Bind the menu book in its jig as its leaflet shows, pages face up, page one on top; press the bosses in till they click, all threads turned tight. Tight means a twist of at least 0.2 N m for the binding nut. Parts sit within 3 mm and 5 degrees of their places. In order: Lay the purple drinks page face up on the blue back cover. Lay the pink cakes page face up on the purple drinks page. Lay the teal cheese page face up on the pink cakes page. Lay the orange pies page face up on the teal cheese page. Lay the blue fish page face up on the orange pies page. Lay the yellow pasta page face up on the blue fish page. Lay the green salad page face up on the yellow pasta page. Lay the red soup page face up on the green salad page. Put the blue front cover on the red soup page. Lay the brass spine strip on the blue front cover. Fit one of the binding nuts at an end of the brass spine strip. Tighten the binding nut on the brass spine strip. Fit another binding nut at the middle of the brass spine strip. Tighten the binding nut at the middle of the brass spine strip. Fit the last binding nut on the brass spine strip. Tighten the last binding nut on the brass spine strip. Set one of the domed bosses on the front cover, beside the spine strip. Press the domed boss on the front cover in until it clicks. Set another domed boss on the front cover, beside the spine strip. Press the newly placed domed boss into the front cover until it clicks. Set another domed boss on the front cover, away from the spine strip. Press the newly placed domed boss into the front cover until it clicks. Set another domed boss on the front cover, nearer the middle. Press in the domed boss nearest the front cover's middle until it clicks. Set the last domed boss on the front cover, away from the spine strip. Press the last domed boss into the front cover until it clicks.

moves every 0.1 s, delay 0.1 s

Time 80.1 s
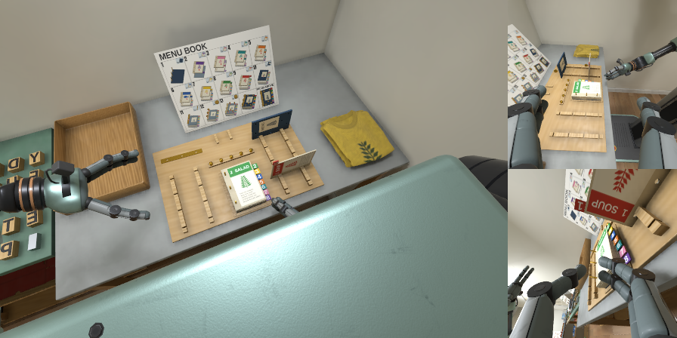C563 R520669309423511563532592523017t500483645i512517647m488516647e585606221 L434614301581550532537500407126t500575645i512426647m488426647e394611208

R527487524518477487500
R524486525518478487500
R521485525517478487500
R519484526517478488500
R519483527518478488500
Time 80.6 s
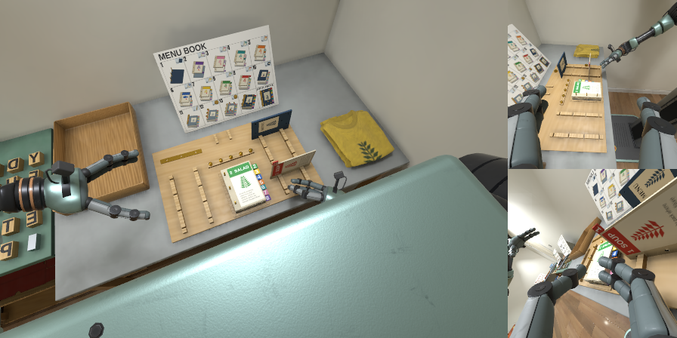C563 R532662321406516530532569564017t500483645i512517647m488516647e608601247 L434614301581550532537500407126t500575645i512426647m488426647e393610207

R518484527517478488500
R517483528517478487500
R517484527517479487500
R517485527518478487500
R516486527518477488500
